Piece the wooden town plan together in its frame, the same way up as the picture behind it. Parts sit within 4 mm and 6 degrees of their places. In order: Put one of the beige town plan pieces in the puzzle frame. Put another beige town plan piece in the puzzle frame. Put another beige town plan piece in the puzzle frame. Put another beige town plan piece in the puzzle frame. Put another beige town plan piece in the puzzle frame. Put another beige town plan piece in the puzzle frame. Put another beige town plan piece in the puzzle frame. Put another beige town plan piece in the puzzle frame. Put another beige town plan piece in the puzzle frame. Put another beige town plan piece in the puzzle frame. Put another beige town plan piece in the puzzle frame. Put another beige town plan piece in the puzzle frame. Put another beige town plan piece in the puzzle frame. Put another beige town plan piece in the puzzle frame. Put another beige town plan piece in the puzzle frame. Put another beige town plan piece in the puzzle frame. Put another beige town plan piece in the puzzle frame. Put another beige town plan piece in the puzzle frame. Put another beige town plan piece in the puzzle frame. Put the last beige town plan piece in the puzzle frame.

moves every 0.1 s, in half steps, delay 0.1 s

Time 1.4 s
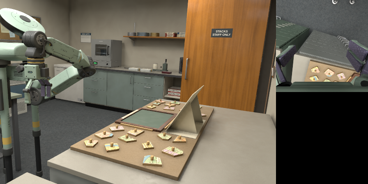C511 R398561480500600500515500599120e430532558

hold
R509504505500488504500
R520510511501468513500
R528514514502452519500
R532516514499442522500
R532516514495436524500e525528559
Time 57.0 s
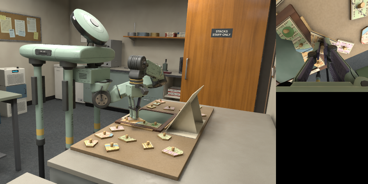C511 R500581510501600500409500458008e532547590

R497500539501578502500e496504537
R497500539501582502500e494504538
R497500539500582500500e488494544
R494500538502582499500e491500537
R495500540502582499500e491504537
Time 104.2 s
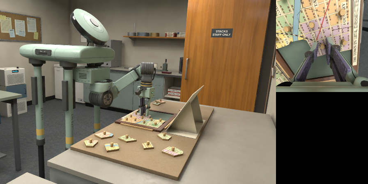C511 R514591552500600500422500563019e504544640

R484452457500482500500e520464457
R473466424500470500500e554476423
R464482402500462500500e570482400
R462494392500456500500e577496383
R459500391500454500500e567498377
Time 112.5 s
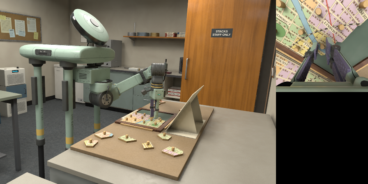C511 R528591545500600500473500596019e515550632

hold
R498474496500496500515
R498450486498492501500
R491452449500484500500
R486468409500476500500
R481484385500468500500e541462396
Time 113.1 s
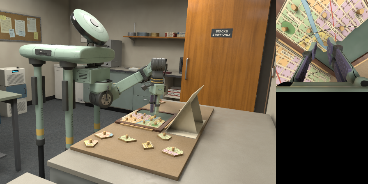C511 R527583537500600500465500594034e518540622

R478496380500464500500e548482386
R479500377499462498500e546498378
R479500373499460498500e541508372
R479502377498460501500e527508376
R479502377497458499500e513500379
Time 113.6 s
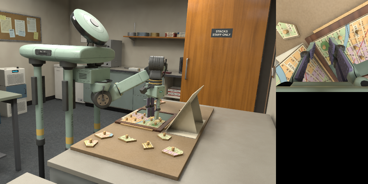C511 R522581507500600501438499578034e528539595

R478502375497458499500e507508375
R478502375497460499500e497508377
R480504383499462498500
R482502393499464498500
R485500412497468499500
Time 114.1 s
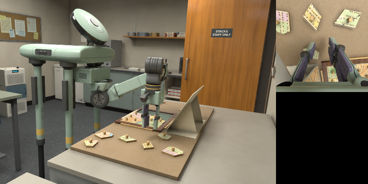C511 R516581471500600501411499546034e526538555

R490502438497474499500
R496502469497484499500
hold
hold
hold
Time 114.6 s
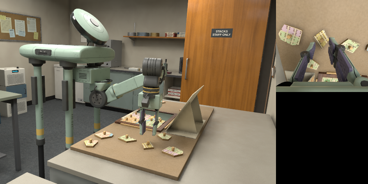C511 R514581460500600500405500532034e524538548

hold
hold
R502516499500500500487
R502530499
R502540499
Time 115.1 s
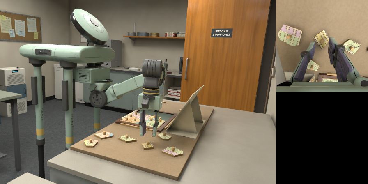C511 R514584460500600500405500532031e524539548

R500542500
R500534500
R500522500
R500512500
hold
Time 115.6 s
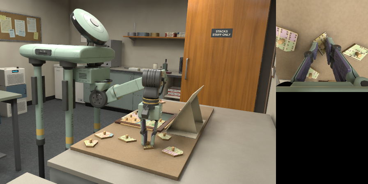C511 R514592460500600500405500532021e526543549

hold
R500498500500500500479
hold
hold
hold
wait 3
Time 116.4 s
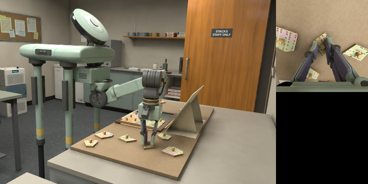C511 R514592460500600500405500532014e526543549

hold
hold
hold
hold
hold
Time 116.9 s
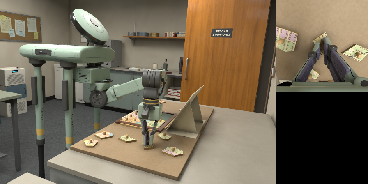C511 R514592460500600500405500532008e526543549

R500484500
R500464504
R509452529500506500500
R520452559500512500500
R529468588500518500500
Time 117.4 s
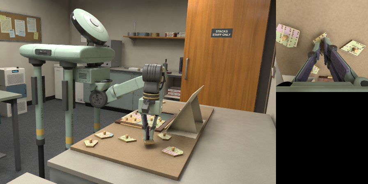C511 R515586462500600500406500534008e526540551

R536486607500522500500
R538496613503526501500
R539500614503528501500
R538502617503528501500
R537502615503528501500
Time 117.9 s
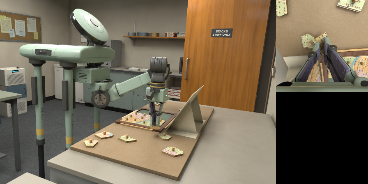C511 R525581493501600499417501555008e531542585

R537500615503530501500
R537500615503530501500
R538502617503528501500e473514606
R538504613503524501500e462504602
R535510605503522501500e457502596
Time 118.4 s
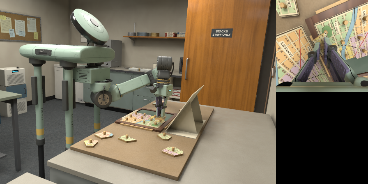C511 R535582525501600499434501575008e525547614

R529518588501518502500e458502580
R519530553e475508550
R509534523
R502524504502502499500
hold
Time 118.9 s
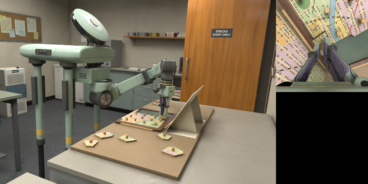C511 R540588541500600500442500582008e519549626

hold
hold
R500500500500498500500
R500504500
R500506500500498500500
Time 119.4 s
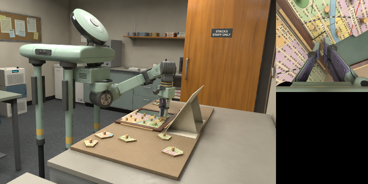C511 R540588541500600500442500581008e519549626

R500506500
R500504500
R500506500
R499506498
R499506498
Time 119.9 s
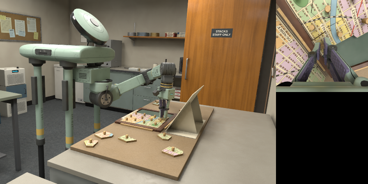C511 R540590541500600500441500581008e520550626

R499506498
R498506501
R498504501
R500502500
hold
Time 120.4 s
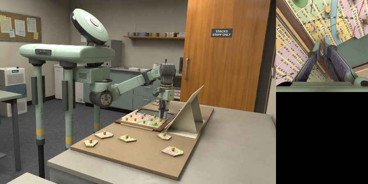C511 R540591541500600500441500581008e520551627

hold
R500502500500500500511
hold
hold
hold
hold
